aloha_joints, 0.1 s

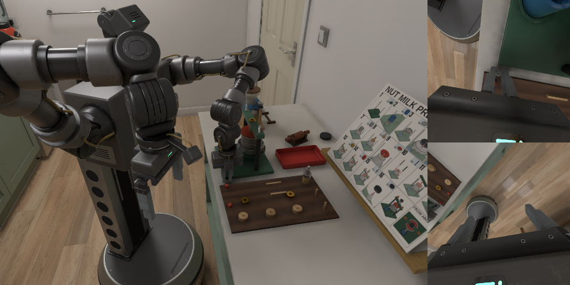R joints -17 142 34 109 -76 48 139, 424 -387 344, 0 0 -100, 0 -100 0, 110. L joints 104 3 -113 114 -64 4 139, 415 40 26, 0 0 -100, 87 50 0, 14. Torso joints 642. Base. Camera 686 -755 768, -31 76 -56, 93 36 -2
[1.822, 0.055, -1.970, 1.994, -1.121, 0.076, 2.430, 0.13, -0.293, 2.485, 0.594, 1.894, -1.331, 0.843, 2.423, 1.00, 0.642, 0.000, 0.000, 0.000]

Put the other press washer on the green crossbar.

[1.923, 0.087, -1.930, 2.019, -1.129, 0.180, 2.432, 0.10, -0.293, 2.484, 0.594, 1.896, -1.331, 0.842, 2.425, 1.00, 0.643, 0.000, 0.000, 0.000]
